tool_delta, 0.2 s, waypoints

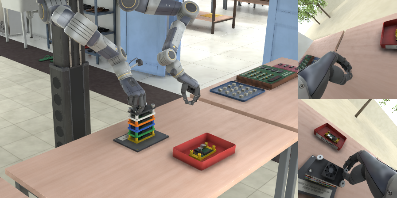R -39 725 1709, 0 100 1, 66 0 -75, 9, tips 14 33 124, 23 56 125, 6 57 124, -10 43 56, -22 41 51. L 201 769 1918, 0 100 0, -100 0 1, 9, tips 15 -33 124, 24 -56 126, 6 -58 125, -10 -43 56, -22 -42 51. Base. Camera 1686, 0 37 93, 100 -1 0

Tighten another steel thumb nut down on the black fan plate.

R500501499500500555491t502512496i499495498m500497498r500500500l500500500 L500500500500500500491t500488496i499505498m500507497r500500500l500500500 B500500500
